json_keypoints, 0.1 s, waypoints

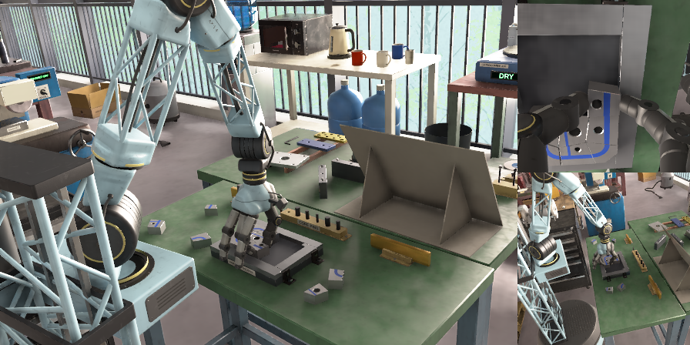R 438 -92 63, -6 0 -100, -97 22 6, 30, tips 0 -27 175, 30 94 176, 0 26 178, -30 94 176. Camera -524 -843 767, 74 56 -38, 57 -82 -9
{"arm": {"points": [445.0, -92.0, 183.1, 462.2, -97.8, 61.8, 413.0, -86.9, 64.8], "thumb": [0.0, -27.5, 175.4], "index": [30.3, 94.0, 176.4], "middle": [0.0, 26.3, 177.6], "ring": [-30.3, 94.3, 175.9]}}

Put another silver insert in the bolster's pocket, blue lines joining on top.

{"arm": {"points": [442.9, -87.6, 176.2, 453.1, -92.0, 55.4, 418.1, -84.2, 57.5], "thumb": [0.0, -3.6, 166.1], "index": [30.3, 94.1, 176.3], "middle": [0.0, -7.8, 162.4], "ring": [-30.3, 94.4, 175.8]}}
